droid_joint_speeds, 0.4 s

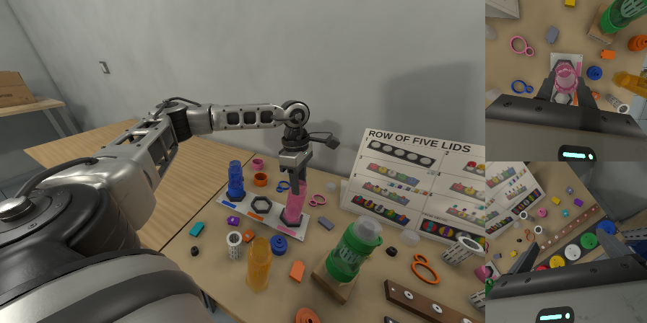R joints 127 73 -103 112 -94 87 47, 460 -359 1109, 49 -9 -86, -17 -99 0, 110. L joints 91 51 -88 97 -79 81 -39, 473 193 958, 3 -26 -96, -100 -10 0, 39. Torso joints 385. Base. Head 44 33. Camera 103 62 1278, 60 58 -55, 70 -71 0

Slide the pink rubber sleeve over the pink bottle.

[0.00, 0.00, 0.00, 0.00, 0.00, 0.00, 0.00, 0.00, 0.00, 0.00, 0.00, 0.01, 0.00, 0.00, 0.00, 0.47, 0.000, 0.000, 0.000, 0.000, 0.00, 0.00]
